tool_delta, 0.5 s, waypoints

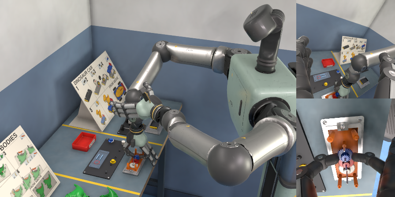R -32 1092 1337, 2 100 0, 95 -2 -30, 20, tips 0 -20 129, 23 89 140, 0 18 131, -23 87 140. L -50 673 1167, -61 7 79, 73 -33 60, 126, tips 0 76 145, 23 -74 147, 0 -74 147, -23 -74 147. Camera 1118, 1 50 86, 100 -2 0

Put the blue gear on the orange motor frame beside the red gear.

R500500502500500500503t500498500i500500500m500502500r500500500 L500500500500500500500
